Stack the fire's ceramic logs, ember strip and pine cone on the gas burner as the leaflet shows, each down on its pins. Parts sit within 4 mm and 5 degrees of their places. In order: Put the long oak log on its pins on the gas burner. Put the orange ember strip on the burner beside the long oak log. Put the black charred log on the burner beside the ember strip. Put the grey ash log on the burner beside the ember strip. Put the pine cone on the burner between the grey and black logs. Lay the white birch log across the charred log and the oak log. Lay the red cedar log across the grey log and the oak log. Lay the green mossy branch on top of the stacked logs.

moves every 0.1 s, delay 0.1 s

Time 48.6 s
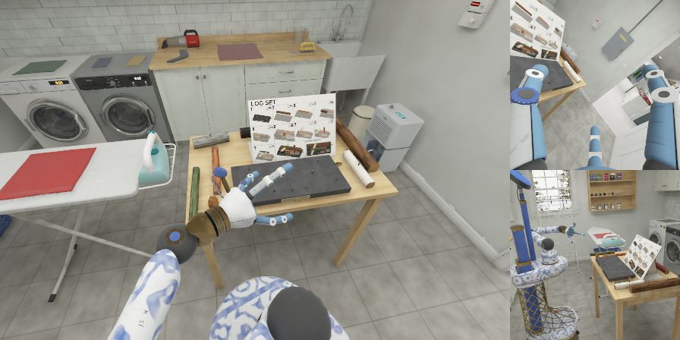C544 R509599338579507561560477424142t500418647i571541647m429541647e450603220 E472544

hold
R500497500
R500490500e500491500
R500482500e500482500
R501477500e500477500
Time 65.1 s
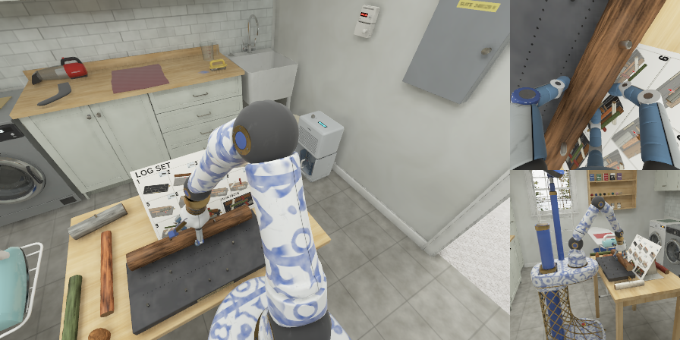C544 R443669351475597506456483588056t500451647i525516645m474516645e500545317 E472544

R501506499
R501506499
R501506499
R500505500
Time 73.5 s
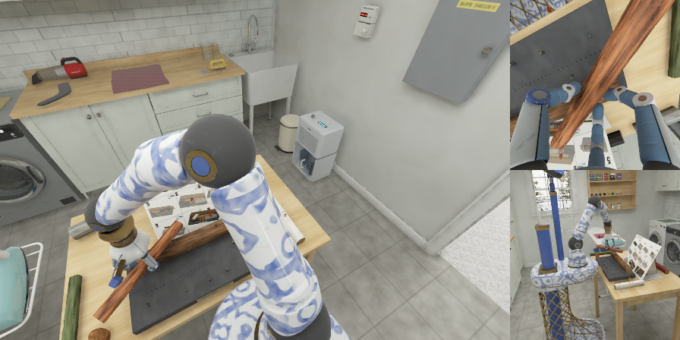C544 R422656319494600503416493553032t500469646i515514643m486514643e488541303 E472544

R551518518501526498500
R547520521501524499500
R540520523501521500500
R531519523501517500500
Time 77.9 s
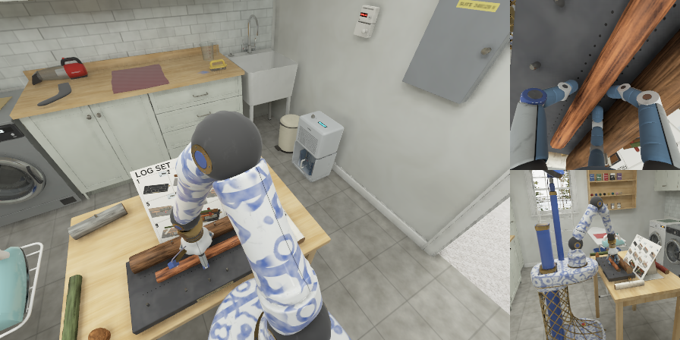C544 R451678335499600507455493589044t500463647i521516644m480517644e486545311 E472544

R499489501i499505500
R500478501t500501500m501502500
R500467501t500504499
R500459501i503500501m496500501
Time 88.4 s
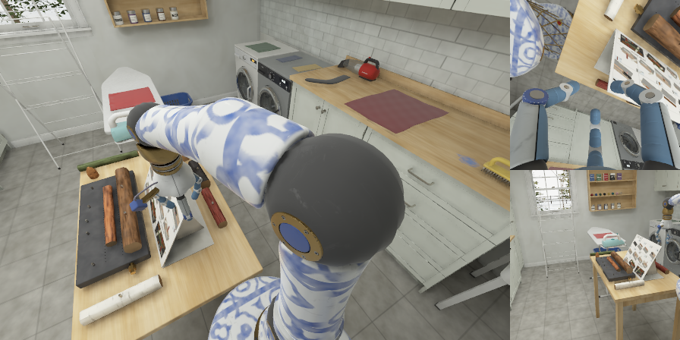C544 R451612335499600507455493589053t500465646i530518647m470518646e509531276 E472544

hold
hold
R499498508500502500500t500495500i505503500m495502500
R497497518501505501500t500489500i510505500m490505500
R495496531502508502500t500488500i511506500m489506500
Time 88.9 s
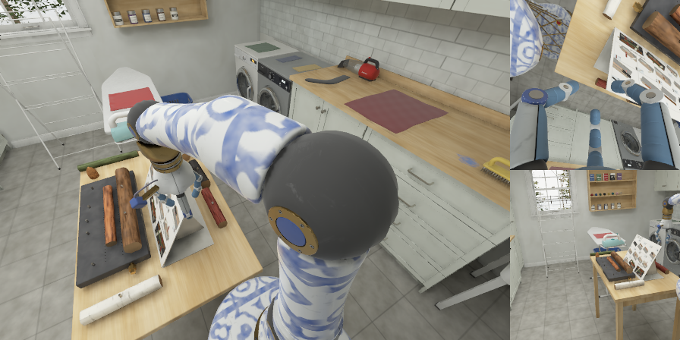C544 R451611338499600507459493591062t500460646i534520647m466520646e508531279 E472544

R494495542502511503500
R492496551503515504500t500496500
R490497557504517505500
R490499559504518506500
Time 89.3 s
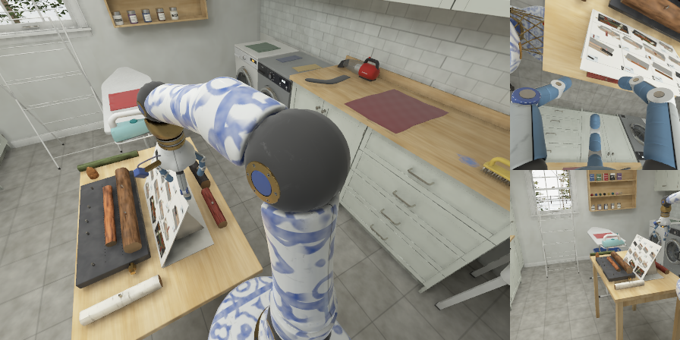C544 R447609360495599512479488597079t500452646i541524647m459524646e504534293 E472544

R490501560504519506500
R490504560504520506500
R490507559504520507500
R490511558504521508500
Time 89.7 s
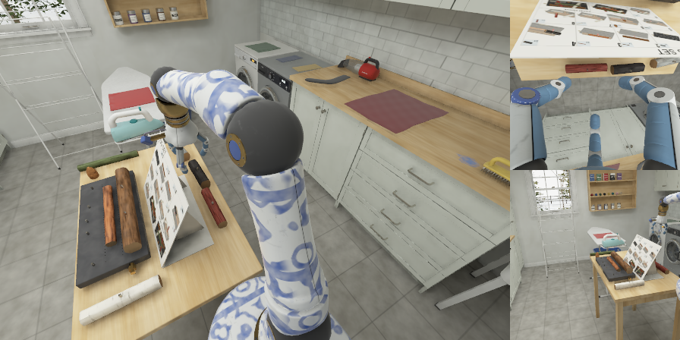C544 R443611386491598518510483598079t500452646i542524647m459524646e497542311 E472544

R491515557503521508500
R491519555503520509500
R491524554503520509500
R491530551503521509500
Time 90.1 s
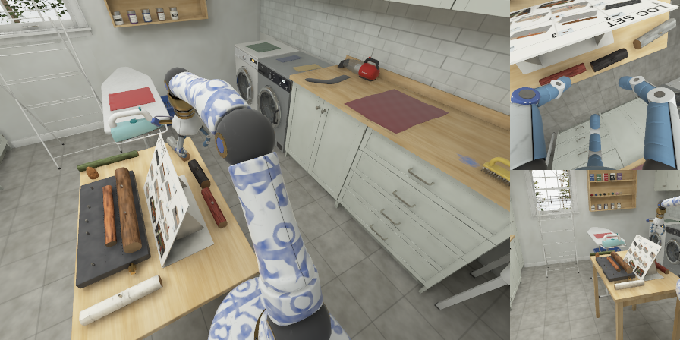C544 R439619411486596524541484590079t500452646i542524647m459524646e490555327 E472544

R491536547503520509500
R492542542503519510500
R494547536502519510500
R495552528502518510500
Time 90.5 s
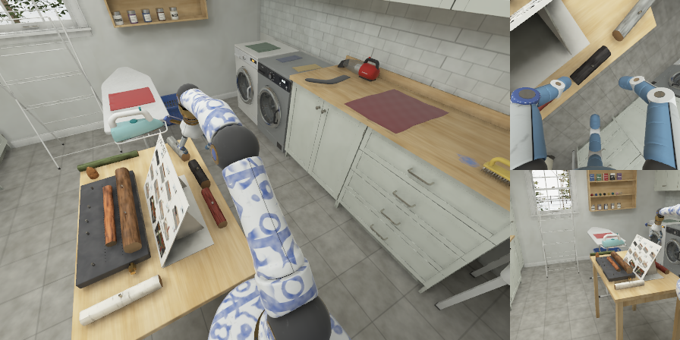C544 R435640431481593531571491570079t500452646i542524647m459524646e486571339 E472544

R495555521502516509500
R497552514501514508500
R498546508501512507500
R499535503501509506500
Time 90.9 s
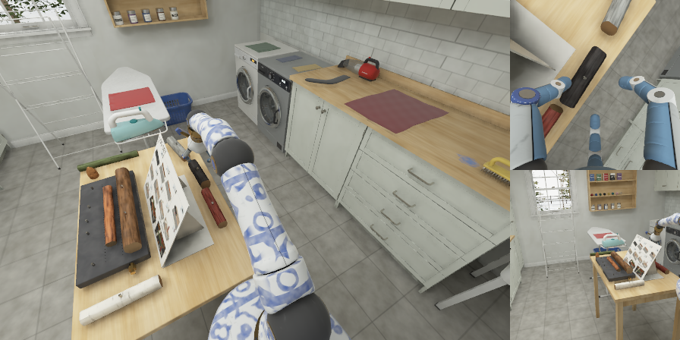C544 R434659437479591536583498556080t500452646i542524647m459524646e483581344 E472544

R499524500501505504500
R500512500
R500503500
hold
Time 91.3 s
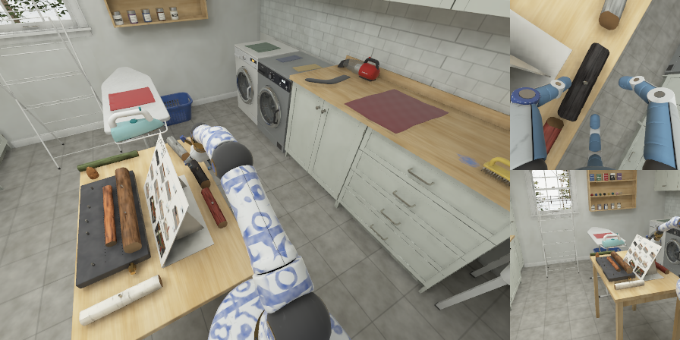C544 R434666437477590538585500552080t500452646i542524647m459524646e483583345 E472544

hold
R499506499
R498514498
R498523498
R498528498500500501500
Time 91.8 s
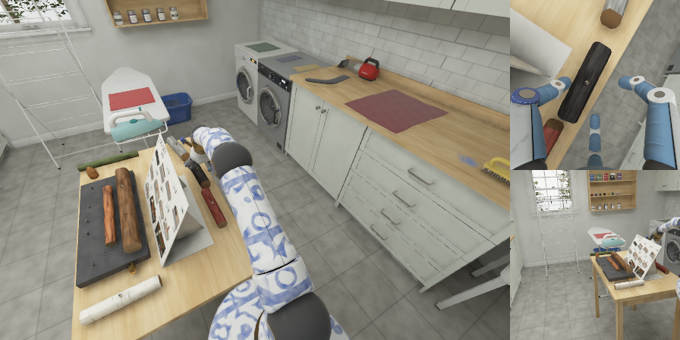C544 R433671436477590538585500552080t500452646i542524647m459524646e482586346 E472544

R499528499e502514506
R500525500t500503500i498499500m502499500
R500519500t500508500i493496500m507496500
R500514499t500512500i490494500m510494500
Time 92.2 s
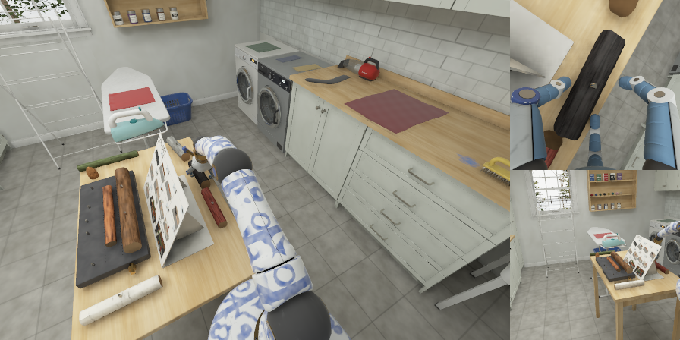C544 R433681436476590537585501552077t500454646i541523647m459524646e482591348 E472544

R500507499t500512500i490494500m510494500
Rt500498500i490494500m510494500
Rt500505499i495497499m505496499
Rt500512497i489493496m511492496
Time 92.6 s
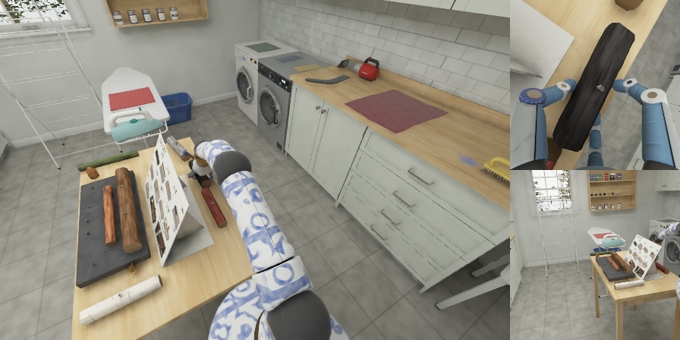C544 R433684436476590538585501552060t500458647i531518647m469519647e482592348 E472544

R500501500t500520495i486491494m513490494
Ri488490495m512489495
Rt500522494i490488496m512486495
Rt500520495i492487496m510486495
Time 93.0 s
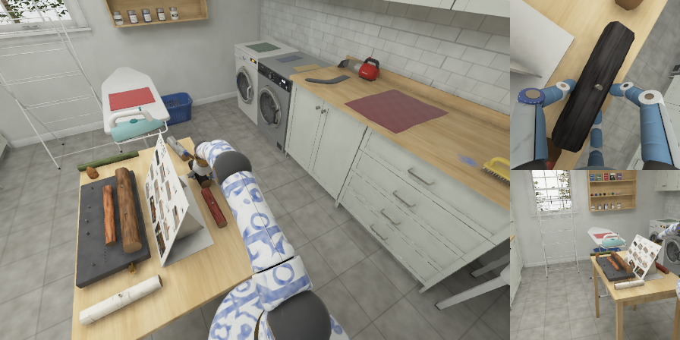C544 R433684436476589538585501552052t500460647i525518645m474518645e482592348 E472544

Ri493487497m509485496
hold
Ri494486496m507484495
hold
R500499500
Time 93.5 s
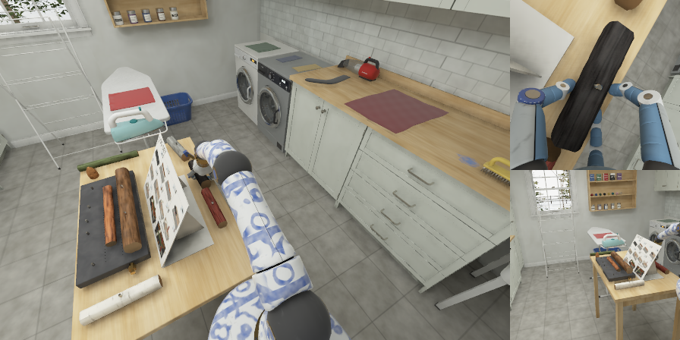C544 R433684436476589538585501552052t500459647i525517645m474518645e483592348 E472544

R500492500i496486496m506484495
R502482501
R507470505
R514460508i497486497m505484496
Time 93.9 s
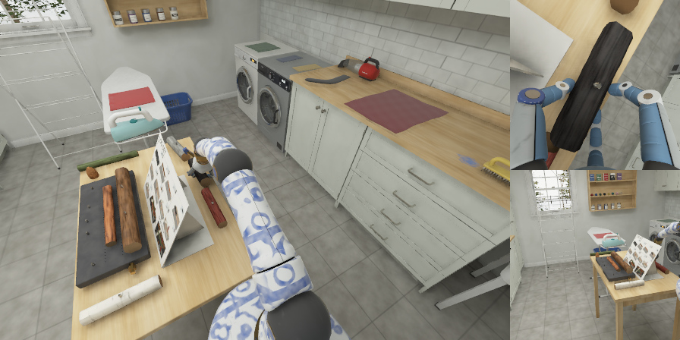C544 R435677437476590538585501552052t500458647i525516645m474517645e484588347 E472544

R518451508
R518445506i498486497m504484496
R516441502
R513440497
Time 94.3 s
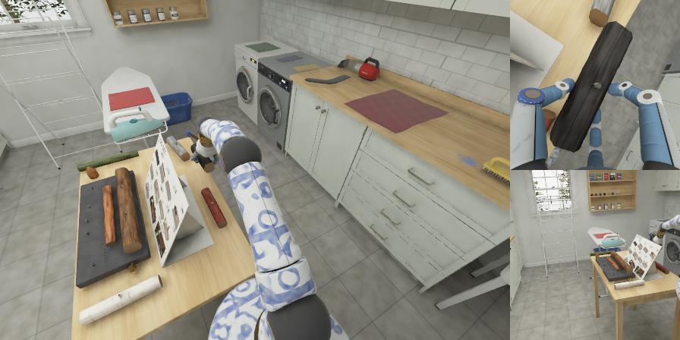C544 R443651439476590538585501552052t500458647i525516645m474517645e489577344 E472544

R508441489
R502443482
R496446473
R490451466
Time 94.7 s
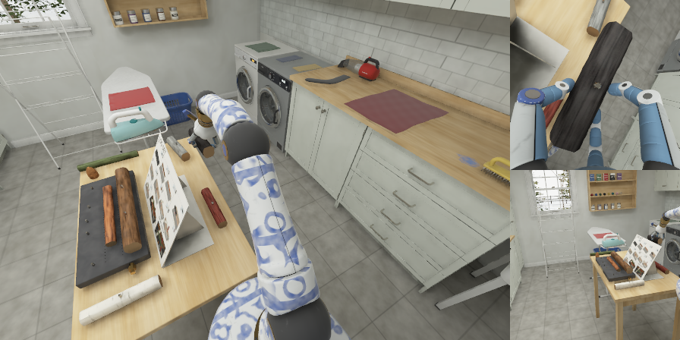C544 R443630432476589538585501552052t500458647i525516645m474517645e492562335 E472544

R483459459
R479466454e500470467
R475474451499499499500e500475468
R473479449498496499500
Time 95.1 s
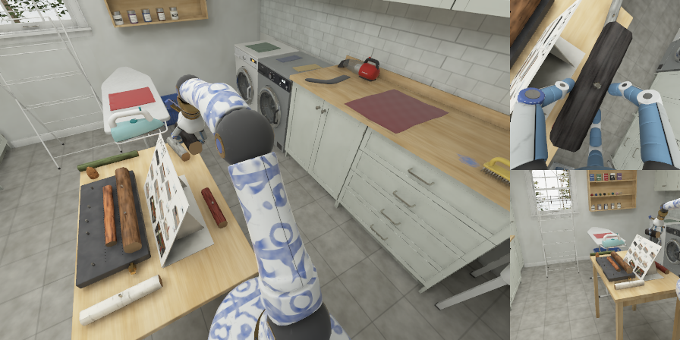C544 R433614410477590537585500553052t500458647i525516645m474517645e492549321 E472544

R471485448498492498500
R470489448498489498500
R469493448498488498500
R469496448498487497500
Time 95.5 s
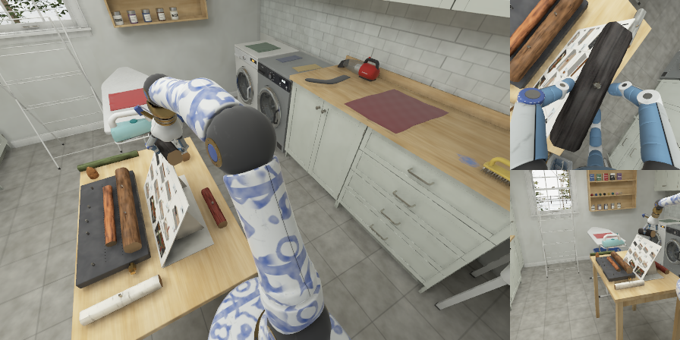C544 R422610390474591532576499564052t500458647i525516645m474517645e491543309 E472544

R469499448498486497500
R468501448497485498500
R469503449497485499500
R469505449498485499500
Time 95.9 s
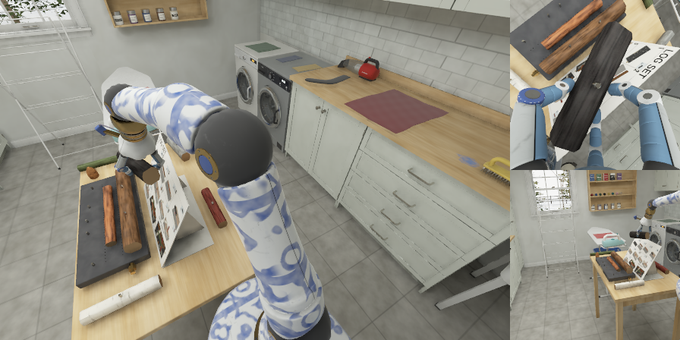C544 R408611367472593523560498580052t500458647i525516645m474517645e489540303 E472544

R469507449498484499500
R469509450498483499500
R469512450498483500500
R470513450499484500500
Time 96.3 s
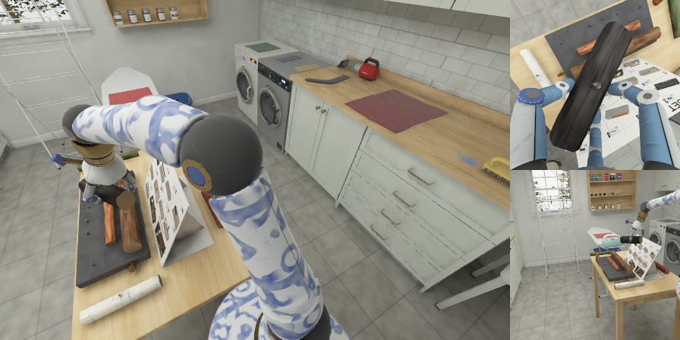C544 R392616342468594513536499593052t500458647i525516645m474517645e485541300 E472544

R471515451499484501500
R471517451499483501500
R471519452499484501500t500523493i499486497m504485496
R472521451499484502500
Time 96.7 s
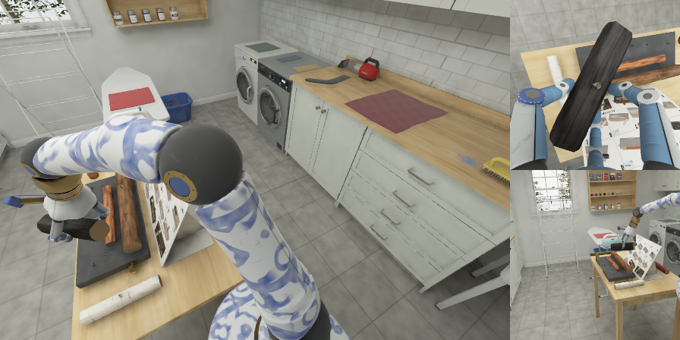C544 R379624320466594504512500599052t500458647i525516645m474517645e478544299 E472544

R473523452499484503500
R474524453499484503500e480513504
R475528455499485503500
R476531456499486503500
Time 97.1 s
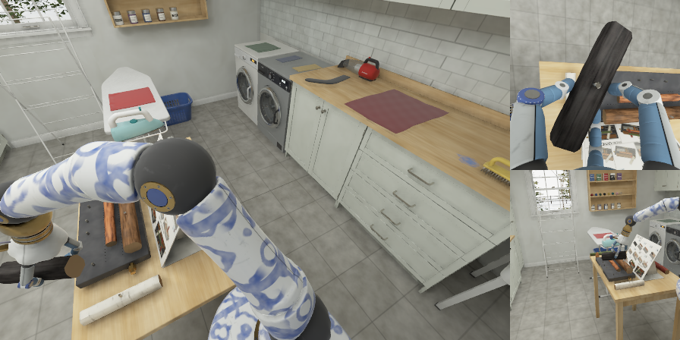C544 R369634302463593496491501600052t500458647i525516645m474517645e469549299 E472544

R479535456499486503500
R483538459500487504500
R489538467500489504500
R494537475500490503500
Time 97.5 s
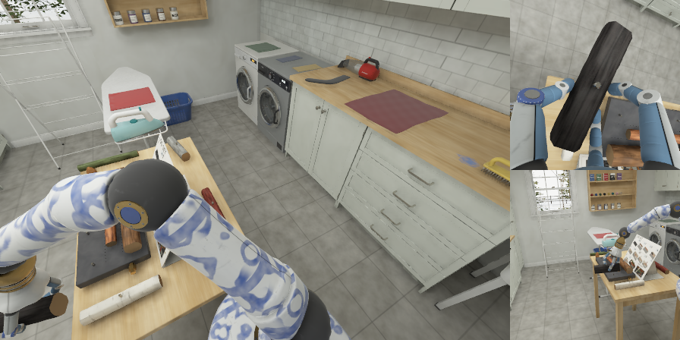C544 R361653283460591488470500595052t500458647i525516645m474517645e458557298 E472544

R498530484499493502500
R501520492499496502500
R502509497500498501500
hold
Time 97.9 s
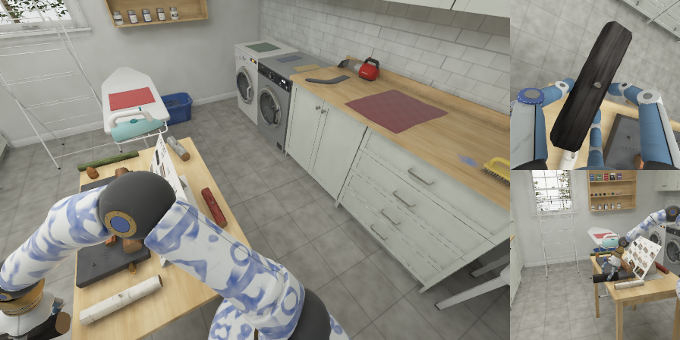C544 R361661279460590485465500594052t500458647i525516645m474517645e455561299 E472544

hold
hold
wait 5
B499502499
B498505498
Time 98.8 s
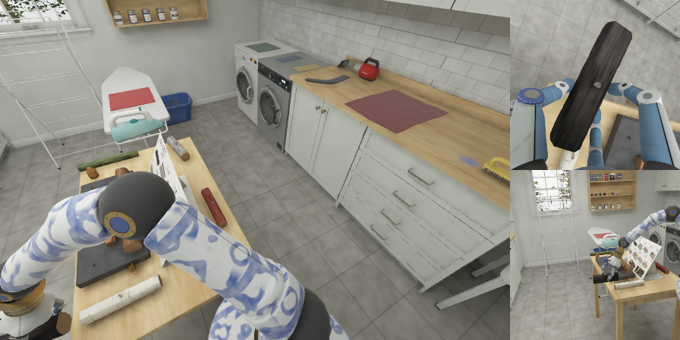C544 R361660279460590485465500594052t500458647i525516645m474517645e454561298 E472544

R500499500 B498508498
B497510497
B496512496
B496514495
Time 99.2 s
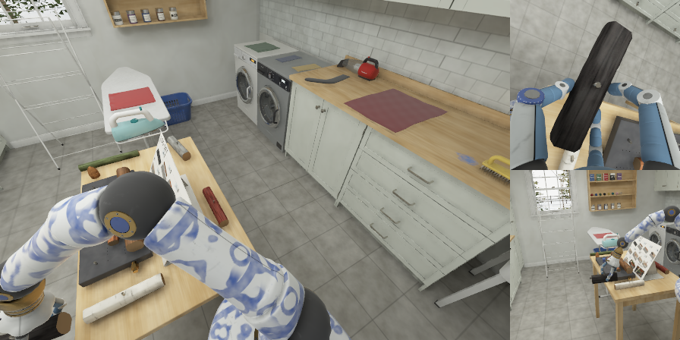C544 R361660279460590485465500594052t500458647i525516645m474517645e454561298 E472544

B495516495
B494519494
B494521493
B493523492
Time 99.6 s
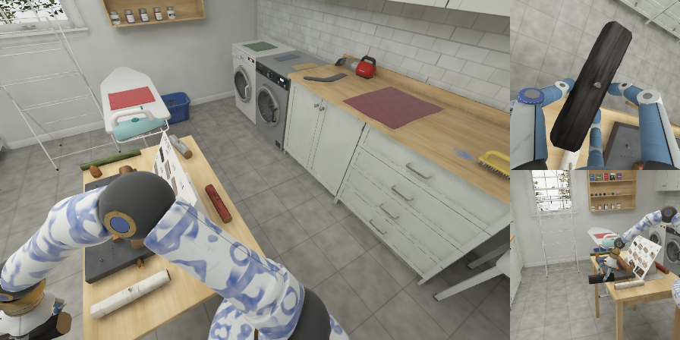C544 R361660280460590485465500594052t500458647i525516645m474517645e454561298 E472544

B492525491
B492528491
B492530491
B491531490
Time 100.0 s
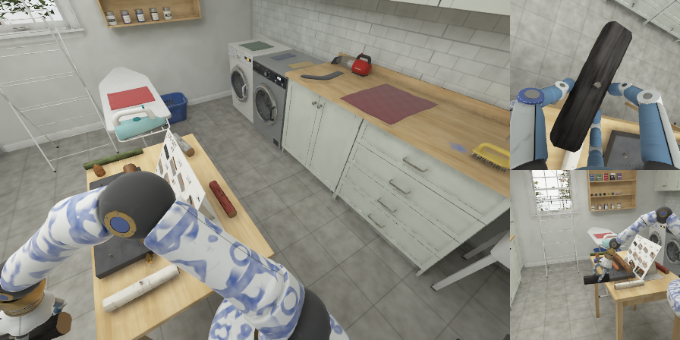C544 R361660280460590485465500594052t500458647i525516645m474517645e453561298 E472544

B490532489
B490533489
B489536488
B489537488
